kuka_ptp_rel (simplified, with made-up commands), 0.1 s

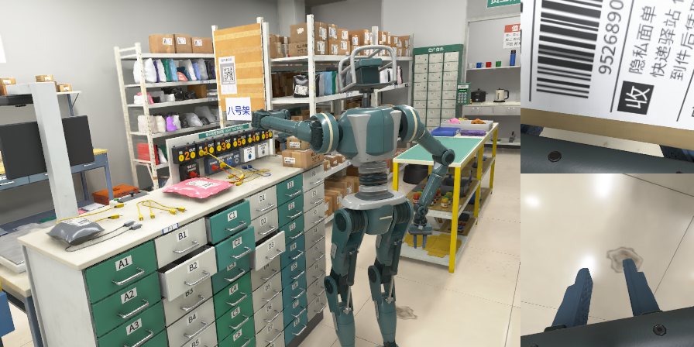R joints 2 57 -85 80 -164 25 -81, 93 -379 584, -1 -1 -100, 44 90 -1, 34. L joints 105 41 -103 89 111 -89 82, 481 190 1103, -15 -10 -98, -59 81 1, 90. Torso joints 485. Base. Camera -1477 1000 1515, 92 -30 -24, -32 -95 -6

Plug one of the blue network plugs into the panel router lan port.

R: PTP_REL {A1 0.05, A2 -0.01, A3 -0.04, A4 -0.02, A5 0.08, A6 -0.01, A7 -0.05}
L: PTP_REL {A1 0.19, A2 -0.38, A3 0.24, A4 -1.32, A5 0.24, A6 -0.71, A7 -0.78}
